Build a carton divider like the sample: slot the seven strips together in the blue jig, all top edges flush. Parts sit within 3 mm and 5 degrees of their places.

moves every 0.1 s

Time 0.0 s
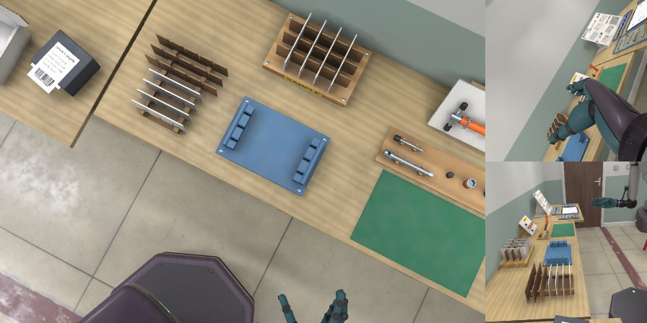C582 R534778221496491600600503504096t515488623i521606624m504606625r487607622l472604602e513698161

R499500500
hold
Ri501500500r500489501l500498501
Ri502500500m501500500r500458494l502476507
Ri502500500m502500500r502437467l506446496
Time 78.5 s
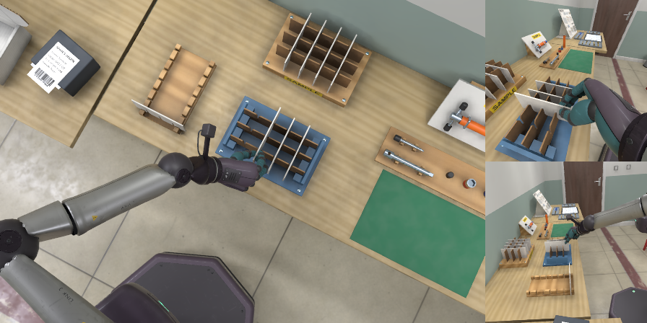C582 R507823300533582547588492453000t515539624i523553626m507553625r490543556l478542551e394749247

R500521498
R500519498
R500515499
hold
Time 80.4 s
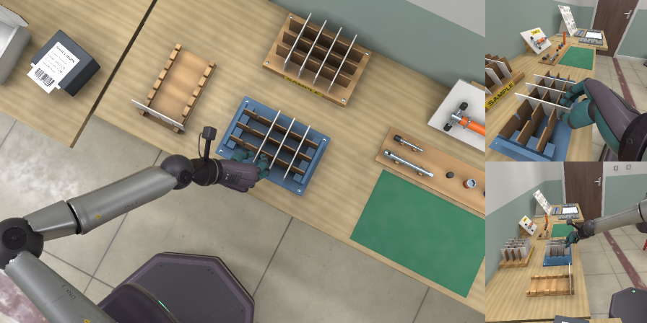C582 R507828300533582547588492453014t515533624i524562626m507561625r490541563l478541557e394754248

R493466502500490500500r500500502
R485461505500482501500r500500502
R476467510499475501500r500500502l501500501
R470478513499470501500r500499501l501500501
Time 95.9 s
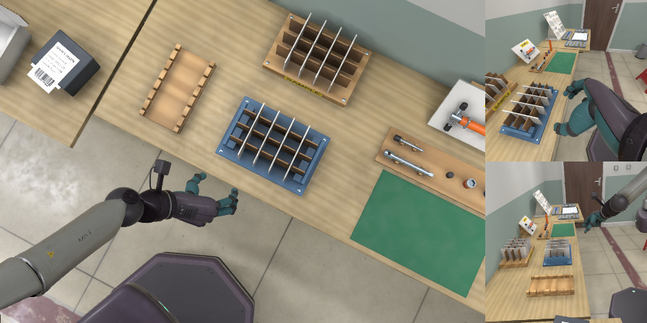C582 R485799280533580551585499447063t515508624i524585625m507586625r490540566l479540559e401698220

done
